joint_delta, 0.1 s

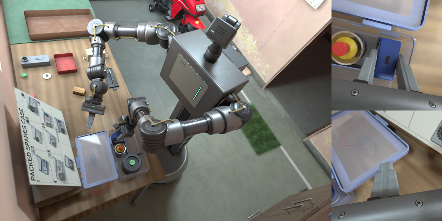R joints 63 50 -98 112 -7 -23 -107, 551 -152 116, 56 60 -57, 73 -68 0, 0. L joints 88 -11 -118 103 -67 -30 9, 435 -50 79, 36 -10 -93, -26 -96 0, 31. Torso joints 780. Base. Camera 761 367 1169, -49 -32 -81, -78 57 26

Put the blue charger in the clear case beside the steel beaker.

R500500500500501500500500 L492499495494506493494469 B500500500
